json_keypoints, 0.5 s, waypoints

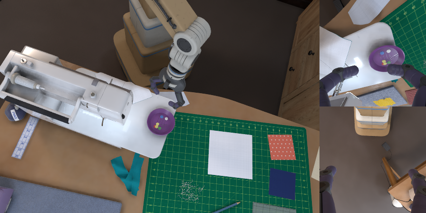R 284 15 366, 0 0 -100, 0 100 0, 126, tips 0 -74 146, 0 74 147. L 294 637 164, 27 13 -96, -41 91 1, 45, tips 0 31 130, 0 -31 131. Camera 483 890 1001, -19 -26 -95, -90 43 6
{"right": {"points": [284.1, 15.7, 485.7, 283.8, -57.8, 365.9, 283.7, 88.3, 365.4], "thumb": [0.0, -74.4, 146.1], "index": [0.0, 73.6, 146.7]}, "left": {"points": [262.2, 621.5, 278.5, 281.1, 666.3, 164.1, 307.7, 606.9, 163.7], "thumb": [0.0, 31.2, 130.1], "index": [0.0, -30.5, 130.9]}}

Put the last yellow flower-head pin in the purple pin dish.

{"right": {"points": [284.3, 15.9, 485.6, 284.0, -57.4, 365.8, 284.0, 88.7, 365.4]}, "left": {"points": [258.7, 615.9, 282.9, 277.1, 659.7, 168.0, 303.5, 600.7, 167.9], "thumb": [0.0, 31.1, 130.1], "index": [0.0, -30.7, 130.8]}}
